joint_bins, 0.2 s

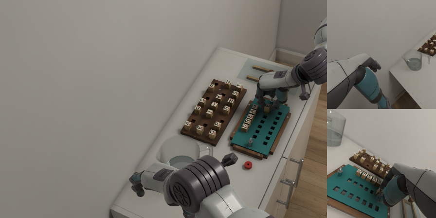R joints 123 41 -89 135 47 -86 86, 611 -13 55, 6 3 -100, 99 16 7, 4, tips 22 41 153, 24 74 155, 9 55 78. L joints 89 109 -30 115 101 -71 16, 537 570 308, 0 1 -100, -100 0 0, 119, tips 22 14 152, 30 -130 154, 6 -130 154. Torso joints 279. Camera 138 923 1242, 48 -45 -75, -76 -64 -9

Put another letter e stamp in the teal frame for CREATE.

126 128 127 128 126 128 128 0 128 128 128 128 128 128 128 128 128 128 128 128 128 128 128 128 255 128 128 128 128 128 128 128 128 128 128
